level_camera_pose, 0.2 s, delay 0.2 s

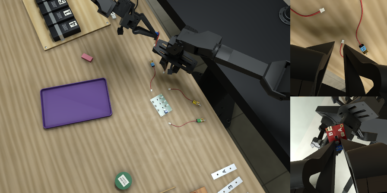R 50 641 431, 85 39 -35, 0 67 74, 9. L 115 828 408, -9 100 2, -85 -8 52, 16. Camera 1661, 3 94 34, 100 -4 0
R512660358585539465500567574009 L529707352491600502415492552016

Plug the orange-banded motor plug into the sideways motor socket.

R512660358585539465500567574000 L530708355491600502416492554016
